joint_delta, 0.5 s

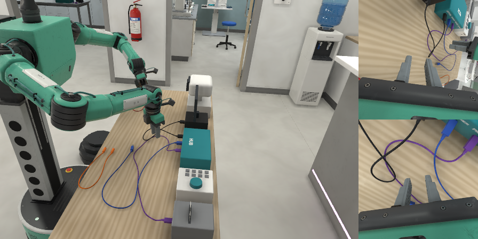R joints 80 36 -96 95 79 -74 22, 617 -147 906, 8 7 -99, 64 -77 0, 28. L joints 55 61 -77 123 -117 34 -107, 527 144 948, 40 -65 -64, -1 -71 71, 27. Torso joints 685. Base. Camera 775 -1108 1573, -5 85 -52, 100 8 4

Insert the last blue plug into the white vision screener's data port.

R534472436564522400290500 L501500500500501501500500 B500500500
